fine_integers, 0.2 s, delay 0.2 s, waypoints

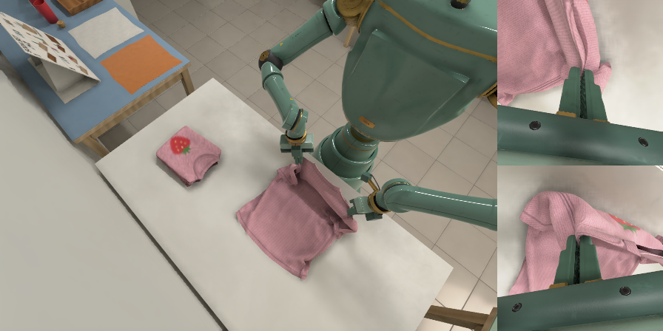R 405 -92 131, 0 29 -96, -59 77 24, 3. L 422 165 114, 16 -19 -97, -75 62 -24, 3. Base. Camera 807 65 948, -28 -31 -91, -70 71 -2
40502,-9195,13149,-9397,28701,4297,258,42234,16475,11431,-12949,27709,-3766,317,0,0,0

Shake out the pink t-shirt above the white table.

40289,-9225,12081,-9265,28714,4333,364,42291,16471,10406,-13336,27540,-3918,152,-6,0,0
